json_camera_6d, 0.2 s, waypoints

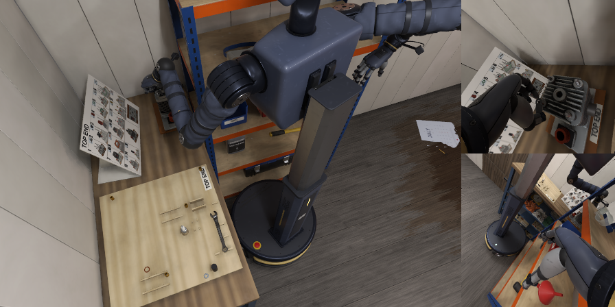R 601 -322 1260, 3 55 83, -88 41 -24, 96, tips 15 -12 123, 21 106 124, 4 106 125, -13 107 122, -28 104 102. L -340 -279 1345, 3 55 84, 91 33 -24, 6, tips 17 -31 107, 18 -59 108, 7 -44 68, -10 -42 60, -21 -40 55. Base. Camera 1135, -4 -55 -83
{"right": {"position": [0.601, -0.322, 1.260], "rotation": [0.477, 0.722, -0.501, -0.878, 0.414, -0.239], "gripper": 0.096, "thumb": [0.015, -0.012, 0.123], "index": [0.021, 0.106, 0.124], "middle": [0.004, 0.106, 0.125], "ring": [-0.013, 0.107, 0.122], "little": [-0.028, 0.104, 0.102]}, "left": {"position": [-0.340, -0.279, 1.345], "rotation": [0.404, -0.770, 0.494, 0.914, 0.325, -0.241], "gripper": 0.006, "thumb": [0.017, -0.031, 0.107], "index": [0.018, -0.059, 0.108], "middle": [0.007, -0.044, 0.068], "ring": [-0.010, -0.042, 0.060], "little": [-0.021, -0.040, 0.055]}, "base": [0.000, 0.000, 0.000]}

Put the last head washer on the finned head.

{"right": {"position": [0.601, -0.322, 1.260], "rotation": [0.477, 0.722, -0.501, -0.878, 0.414, -0.239], "gripper": 0.096, "thumb": [0.015, -0.012, 0.123], "index": [0.021, 0.106, 0.124], "middle": [0.004, 0.106, 0.125], "ring": [-0.013, 0.107, 0.122], "little": [-0.028, 0.104, 0.102]}, "left": {"position": [-0.340, -0.276, 1.350], "rotation": [0.404, -0.770, 0.493, 0.914, 0.326, -0.241], "gripper": 0.002, "thumb": [0.017, -0.032, 0.105], "index": [0.019, -0.056, 0.106], "middle": [0.007, -0.044, 0.068], "ring": [-0.010, -0.042, 0.060], "little": [-0.021, -0.040, 0.055]}, "base": [0.000, 0.000, 0.000]}
